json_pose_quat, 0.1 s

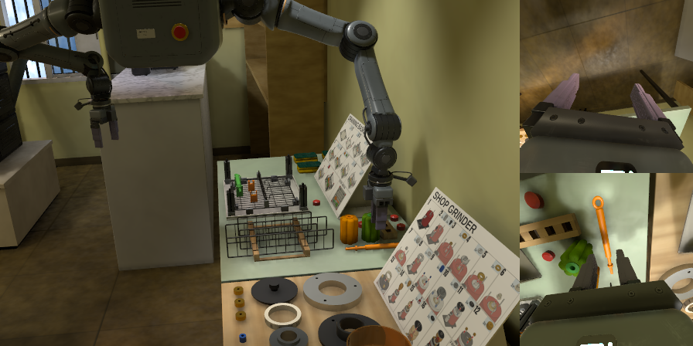R -184 -603 89, 0 1 -100, -100 -8 0, 36. L 250 310 251, 0 0 -100, 96 -28 0, 94. Base. Camera -1530 -301 742, 94 3 -34, 1 -100 -4
{"right": {"position": [-0.184, -0.603, 0.089], "rotation": [0.001, -0.736, 0.677, 0.002], "gripper": 0.036}, "left": {"position": [0.250, 0.310, 0.251], "rotation": [0.000, 0.801, 0.598, -0.002], "gripper": 0.094}, "base": [0.000, 0.000, 0.000]}

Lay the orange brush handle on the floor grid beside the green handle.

{"right": {"position": [-0.184, -0.603, 0.071], "rotation": [-0.002, -0.736, 0.677, 0.001]}, "left": {"position": [0.251, 0.310, 0.251]}}
